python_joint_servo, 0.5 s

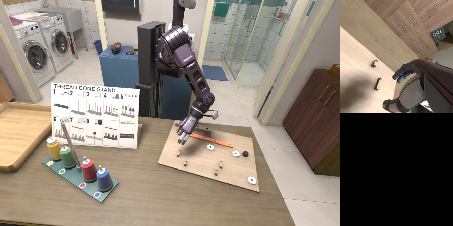R joints -24 129 -23 115 -96 64 -52, 282 -472 944, -24 3 -97, -16 -99 1, 44, tips 12 11 105, 19 67 105, 5 68 105, -9 34 55, -18 33 49. Torso joints 647. Base. Camera 372 -1036 1516, -23 76 -61, 94 34 7
arm.servo_j([-0.416, 2.256, -0.395, 2.013, -1.682, 1.121, -0.899])
arm.gripper.move(0.044)
arm.move_thumb(0.012, 0.011, 0.105)
arm.move_index(0.019, 0.067, 0.105)
arm.move_middle(0.005, 0.068, 0.105)
arm.move_ring(-0.009, 0.034, 0.055)
arm.move_little(-0.018, 0.033, 0.049)
torso.move(0.647)
base.move(0.000, 0.000, 0.000)

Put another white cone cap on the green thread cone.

arm.servo_j([-0.750, 2.275, -0.004, 1.972, -1.890, 1.058, -0.727])
arm.move_thumb(0.012, 0.012, 0.105)
arm.move_index(0.020, 0.068, 0.105)
torso.move(0.648)
